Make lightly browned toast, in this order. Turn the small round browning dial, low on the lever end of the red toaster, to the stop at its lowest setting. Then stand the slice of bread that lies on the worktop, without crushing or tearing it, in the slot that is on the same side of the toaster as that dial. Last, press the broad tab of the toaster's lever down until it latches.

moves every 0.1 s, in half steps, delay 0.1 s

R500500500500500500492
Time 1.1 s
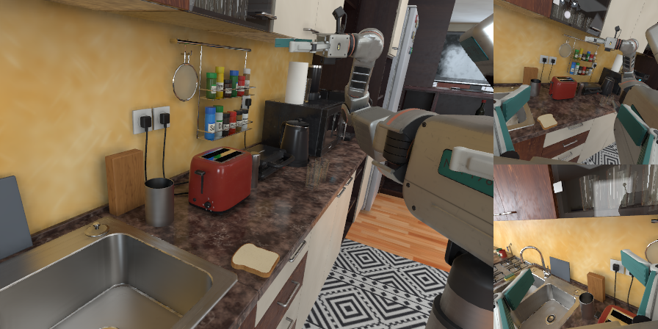C519 R522488479402507484484490598144e608540547 L575520339459507591591495542144e611594250

R490508501501500496500
R476522501504498490484
R455544502509498483500
R435564502513496476484
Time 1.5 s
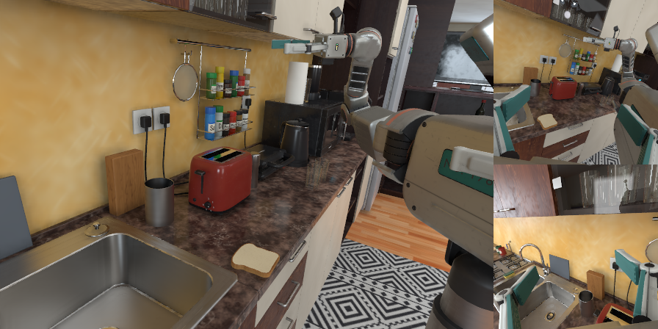C519 R519490479402511484483489598128e608540547 L575520339459507591591495542144e611594250

R419584497518496469500
R411596491522496465487
R408606486525496465500
R411610480527496465488
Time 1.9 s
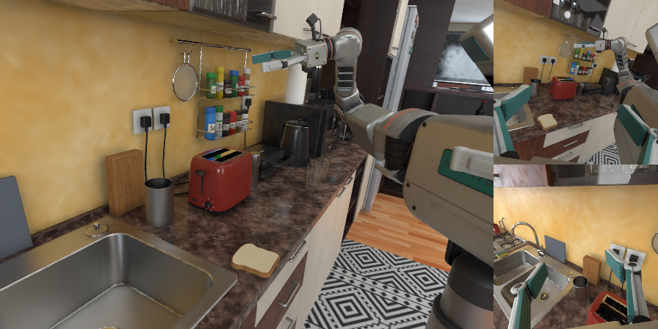C519 R506504478406529483478483596103e601538547 L575520339459507591591495542144e611594250

R416612476530496468500e355548459
R418614470533496468486e354552449 Le500500500
R423618466534498469500
R430618462537498470488
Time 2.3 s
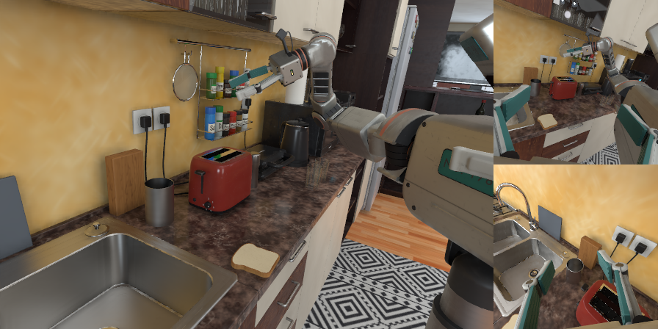C519 R492522474413549487471471591077e580544541 L575520339458507591591495542144e611594250

R438618459540500472500
R443618461541500474487e416510448
R450612462541502477500e431494455
R460602467539502479500e446476461
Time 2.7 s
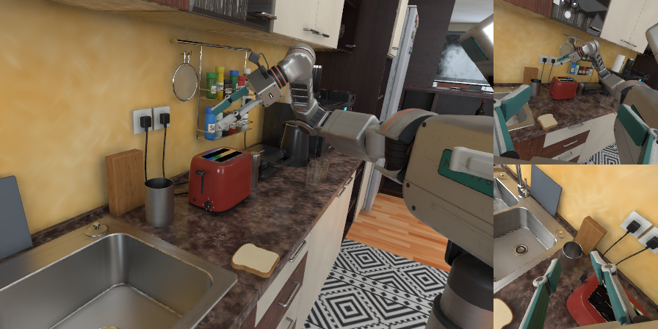C519 R481542468423563499464457583054e562549532 L575520339458507591591495542144e611594250

R467594471536502482489e460460467 Le503500500
R475590477534502484500e468448470 Le501500499
R478588480536504485500e469438468
R483590483536504485496e468432461
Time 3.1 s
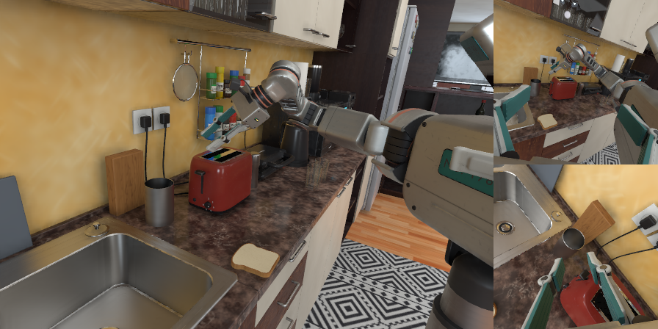C519 R476558463430570514460445573043e554544526 L575520339459507591591495542144e611594250

R485596484538506485500e463428453
R489600488540508484500e454428436
R492604494543510484500e449432424
R497604500546510484500e445440411
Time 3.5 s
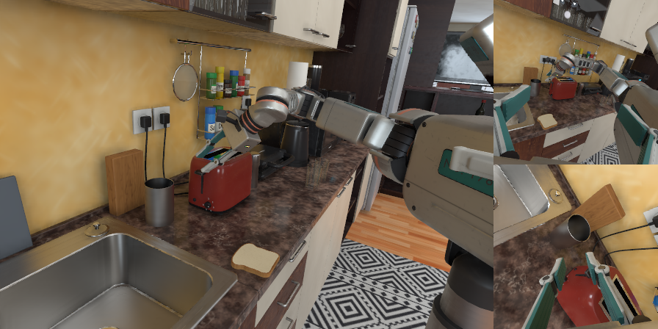C519 R473573460436570532457433561039e548532518 L575520339459507591591495542144e611594249

R503602506546512484500e444448401
R508598511545514487500e444462396
R512596516544514488500e445480394
R517592520544516488500e448494394
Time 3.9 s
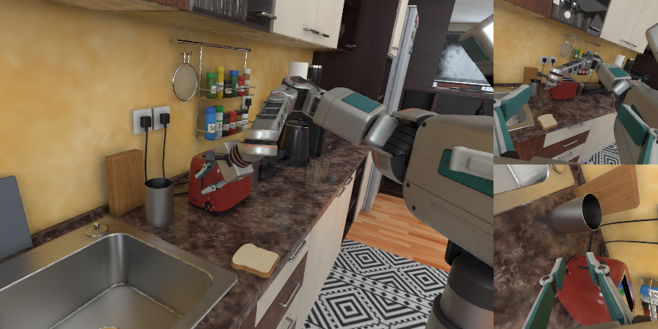C519 R474592461446562557455422543039e537522498 L575520339459507591591495542144e611594249

R519584523540514489500
R521570522534514489500
R517554517526510492500
R513536513518508496500
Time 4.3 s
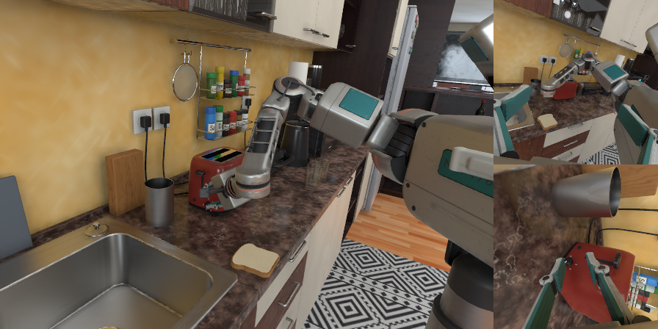C519 R476604464454553571453417531039e531524486 L575520339459507591591495542144e611594249

R507520507
R503510503504502499500
hold
hold
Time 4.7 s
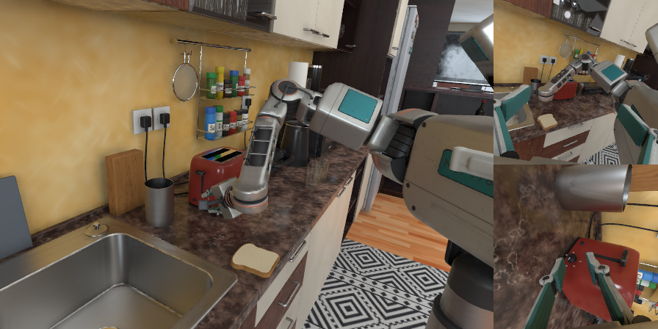C519 R478607465457549576453416527039e528526480 L575520339459507591591495542144e611594249

R500500500
hold
R498508510
R494520523
R489534538e501518518
R484542549e502518523
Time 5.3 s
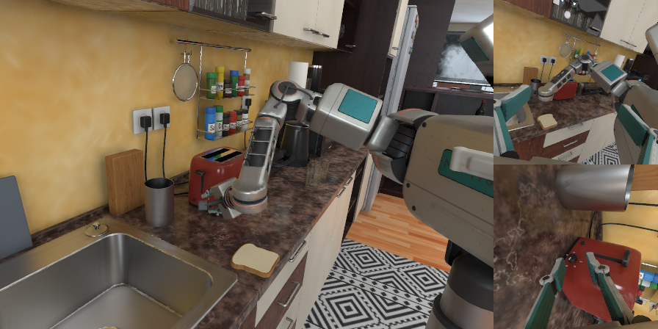C519 R477609467457549576453416527039e528528482 L575520339459507591591495542144e611594249

R484544552e504516524
R485538548
R487530541
R488524534
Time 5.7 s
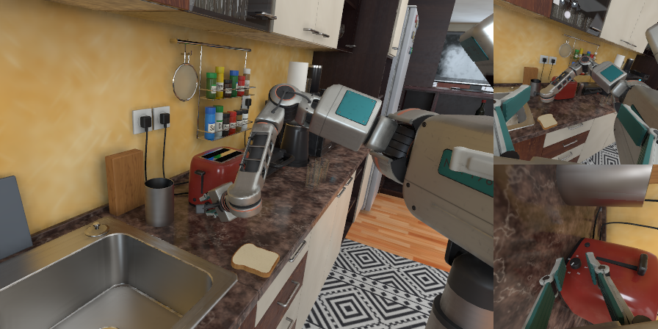C519 R475615474457549576453416527039e529530485 L575520339459507591591495542144e611594249

R490516524
hold
hold
R500500500500500500482
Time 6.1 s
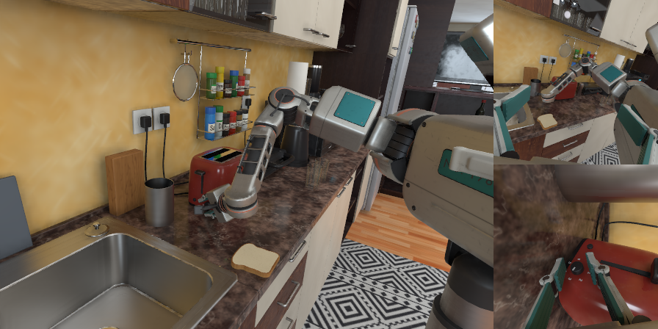C519 R473619479457549576453416527039e529532487 L575520339459507591591495542144e611594249

hold
hold
hold
R500500500
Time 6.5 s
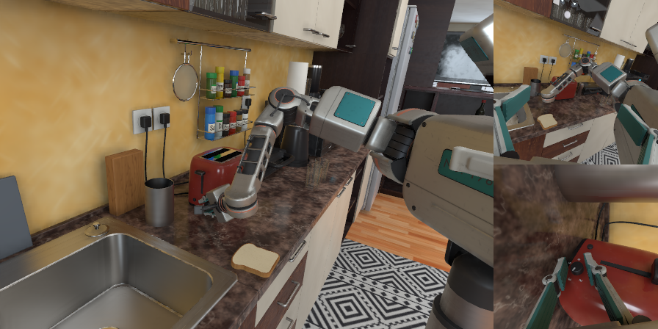C519 R473619479457549576453416527023e529532487 L575520339459507591591495542144e611594249

hold
R500500500499500499496
R500498500493500490500
R500498500486500477500
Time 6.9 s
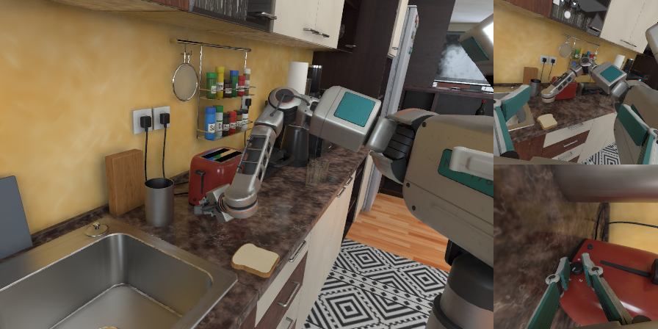C519 R473619479457549576452416527023e529532488 L575520339459507591591495542144e611594249

R497498500479500467500
R497496500477500461500
R499498501477500459500
R499498501478500460500
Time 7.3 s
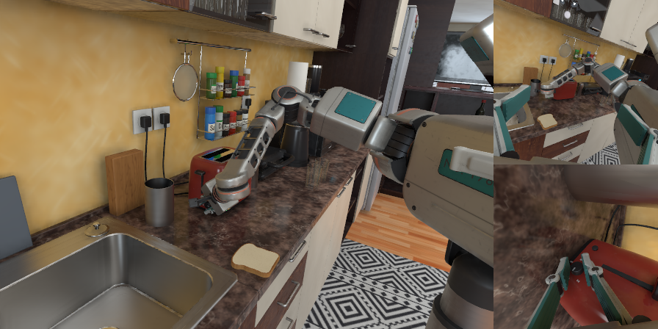C519 R473618479470567568436433537023e533531495 L575520339459507591591495542144e611594249

R499498501478500460500
R499498501477500461500
R497498503477500461500
R497498503477500461500
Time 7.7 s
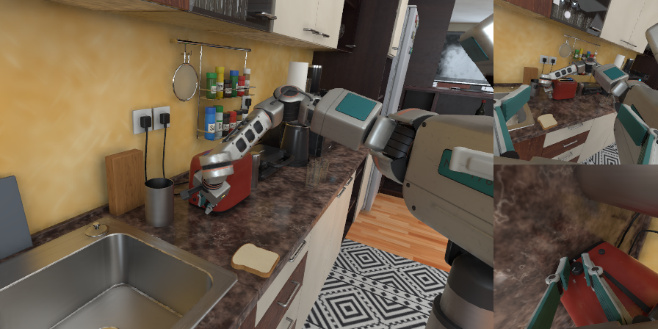C519 R472618479488581558422456545023e534531497 L575520339459507591591495542144e611594249

R497498503478500460500
R497498503478500460500
R497498503478498460500
R497498503477498461512
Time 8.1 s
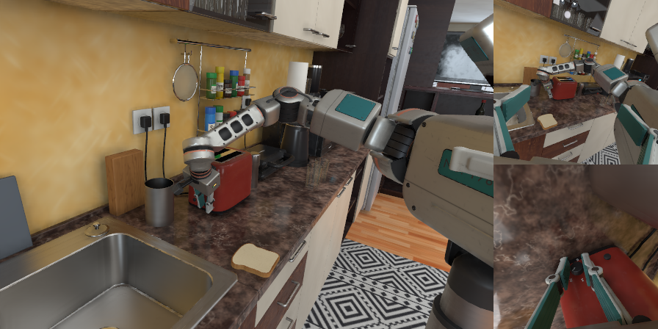C519 R472618480508588546415482549023e532532495 L575520339459507591591495542144e611594249

R497498503484500471500
hold
R499500499497500494500
hold
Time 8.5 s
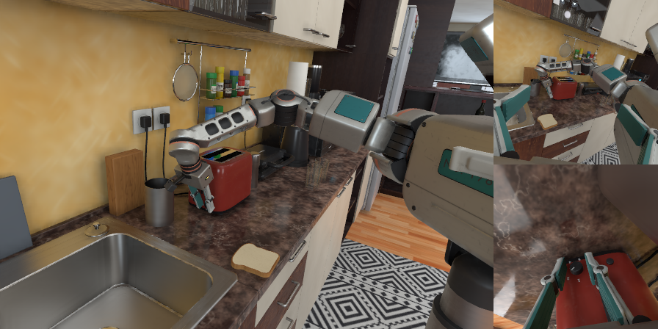C519 R472618480520590539414497550035e530533491 L575520339459507591591495542144e611594249

R500500500507500510500
R501500501515500524500
R503500500521500536500
R503500497522500540500
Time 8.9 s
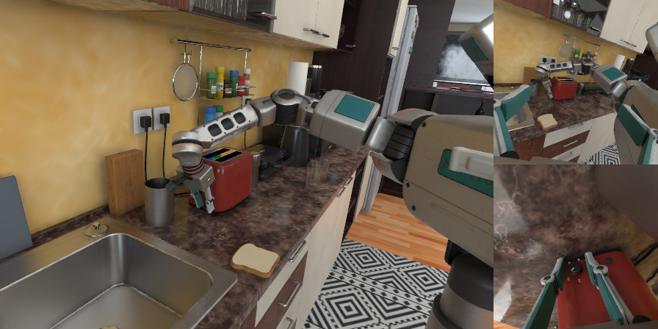C519 R472618480513589544414488550035e531533492 L575520339459507591591495542144e611594249

R503500497523500541500
R501500496523500541500
R503502497523500541500
R503500497523500541500
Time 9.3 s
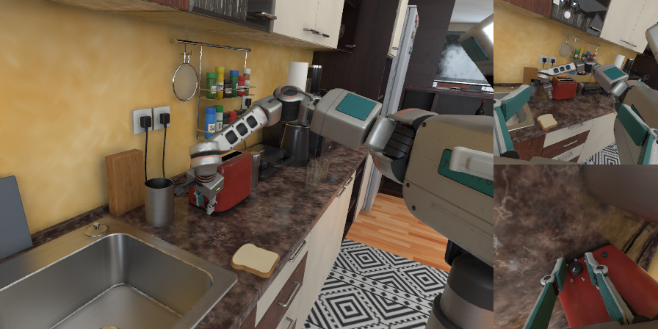C519 R472618480493583555420462547035e533531497 L575520339459507591591495542144e611594249

R503502497523500541500
R503502497525498540500
R503502497525498540500
R503502497523500541500
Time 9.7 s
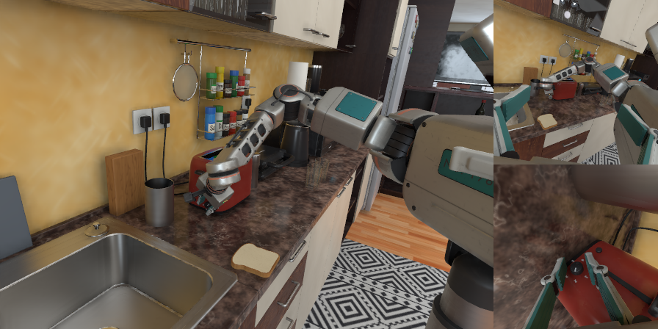C519 R472618479474570566432438539035e533530496 L575520339459507591591495542144e611594249

R500502497523500541500
R501502499522500540500
R501502499518500530500
hold
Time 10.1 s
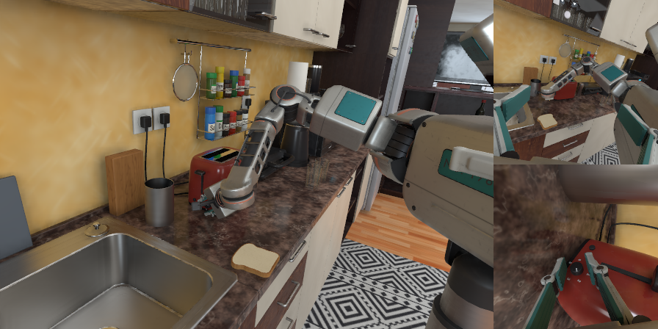C519 R473618479458552575450418529035e530531488 L575520339459507591591495542144e611594249

R500500500
R500500500501500501485
hold
hold
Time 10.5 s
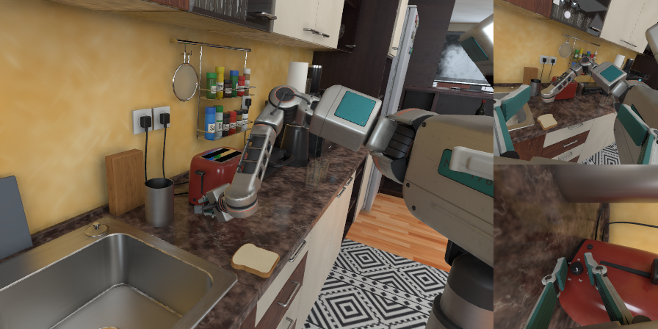C519 R473618479457549576453416527023e529531487 L575520339459507591591495542144e611594249

hold
hold
R500498500493500490497
R499498501486500477506
R499498501481500466500
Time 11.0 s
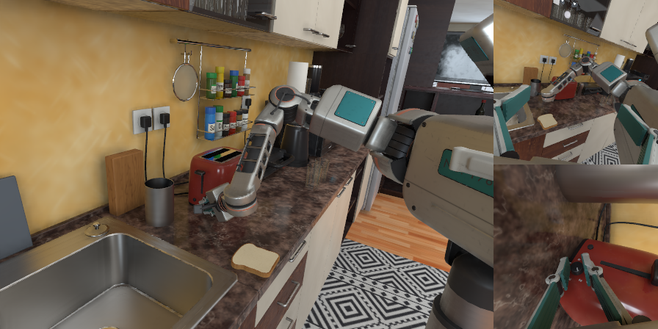C519 R473618479458552575450418529023e529531487 L575520339459507591591495542144e611594249

R499498501479500461500
R499498501478500460500
R499498501478500460500
R497498503475500460500
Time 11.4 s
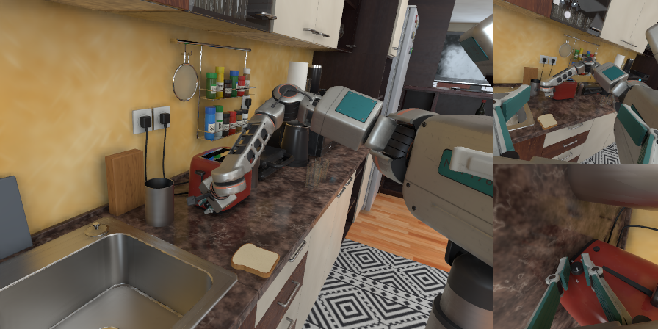C519 R472618479474570566432438539023e533530495 L575520339459507591591495542144e611594249

R497498503475500460500
R497498503477500461500
R497498503477500461500
R497498503478500460500
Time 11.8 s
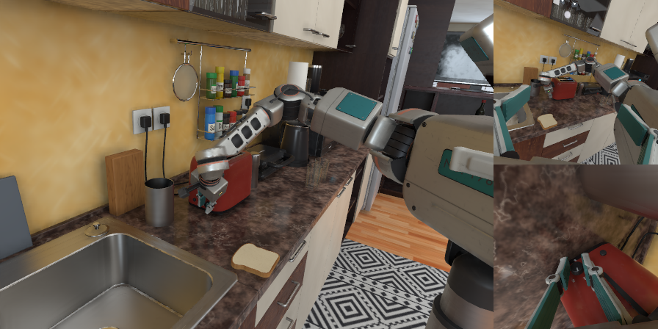C519 R472618479493583555420462547023e534530496 L575520339459507591591495542144e611594249

R497498503478500460500
R497498503478498460500
R497498503478498463500
R497498503484498471500e485520476
